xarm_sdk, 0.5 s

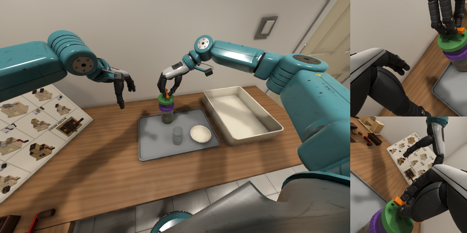R 557 -177 1020, 3 28 -96, 15 95 28, 8, tips 15 35 124, 21 57 125, 4 58 126. L 574 -15 1040, -1 -2 -100, -86 51 0, 91, tips 15 6 124, 21 -100 125, 4 -99 125. Base. Head -24 47. Camera 152 -32 1333, 62 -28 -73, -41 -91 0
right.set_servo_cartesian([556.6, -176.9, 1020.3, 163.8, -0.6, 171.2])
right.set_gripper_position(69)
right.move_thumb(15.2, 34.7, 124.5)
right.move_index(20.7, 57.3, 125.5)
right.move_middle(4.4, 57.8, 125.8)
left.set_servo_cartesian([574.1, -15.4, 1040.1, -179.9, -1.1, -120.5])
left.set_gripper_position(803)
left.move_thumb(14.7, 6.1, 124.0)
left.move_index(21.4, -99.7, 125.0)
left.move_middle(3.8, -99.3, 125.1)
base.move(0.0, 0.0, 0.0)
head.move(-24.3, 47.3)

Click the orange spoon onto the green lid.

right.set_servo_cartesian([557.2, -174.5, 1011.4, 163.1, 0.1, 170.8])
right.set_gripper_position(0)
right.move_thumb(16.0, 44.0, 122.0)
right.move_index(20.3, 51.3, 123.5)
right.move_middle(4.6, 55.3, 124.5)
left.set_servo_cartesian([574.2, -15.8, 1039.8, -179.9, -1.0, -120.5])
left.set_gripper_position(799)
left.move_thumb(14.8, 5.5, 124.0)
left.move_middle(4.0, -98.7, 125.0)
